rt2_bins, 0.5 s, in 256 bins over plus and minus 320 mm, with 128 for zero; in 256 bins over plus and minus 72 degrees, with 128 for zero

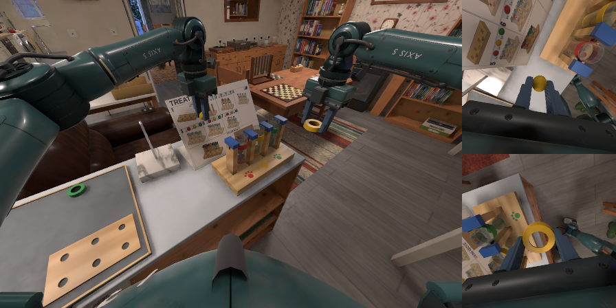R 527 -255 1096, 0 0 -100, -85 -53 0, 52. L 571 93 1103, 0 -2 -100, -64 -77 2, 23. Base. Camera 113 1 1347, 74 0 -67, 0 -100 0

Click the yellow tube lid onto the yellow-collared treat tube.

0 128 128 128 128 128 128 157 128 128 128 128 128 128 255 136 110 106
